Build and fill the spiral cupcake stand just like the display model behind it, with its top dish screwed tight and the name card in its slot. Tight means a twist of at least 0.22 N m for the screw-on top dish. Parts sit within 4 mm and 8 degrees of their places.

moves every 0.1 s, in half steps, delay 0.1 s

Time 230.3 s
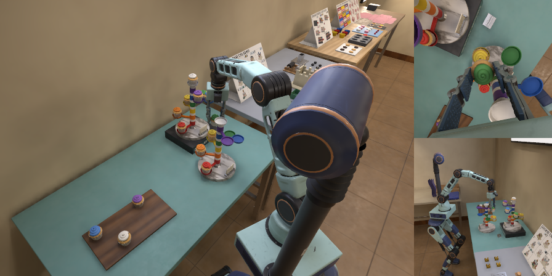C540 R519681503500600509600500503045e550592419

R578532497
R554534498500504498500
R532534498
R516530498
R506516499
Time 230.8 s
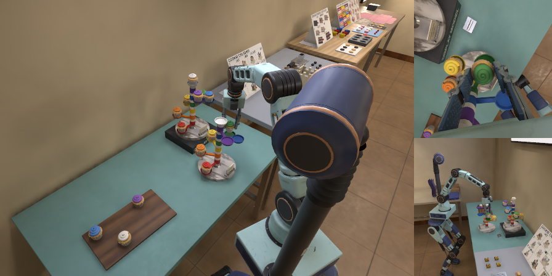C540 R535689502500600508600500499045e557589418

R502506500500500500500
hold
hold
R498508500
R500516500
R500518500
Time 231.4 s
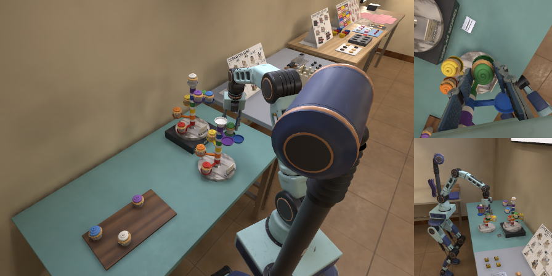C540 R535692502500600508600500499045e557590419

R500516500
R500512500
R500510500500500500521
R500506500
R500504500
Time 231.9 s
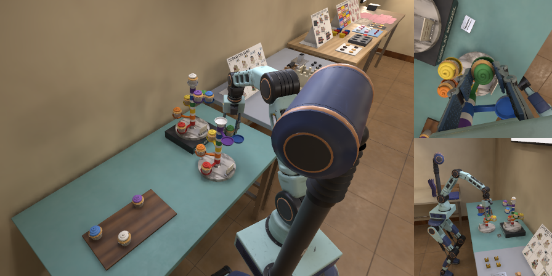C540 R535696503500600508600500500046e556591420

hold
hold
hold
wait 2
R498484498
R495464497500498500500
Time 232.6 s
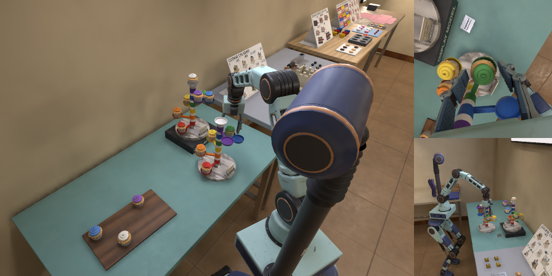C540 R535696503500600508600500500066e556591420

R485446494502490500500
R469438494502478500500
R441438496502466500500
R415446496502460502500
R393468487504456501500
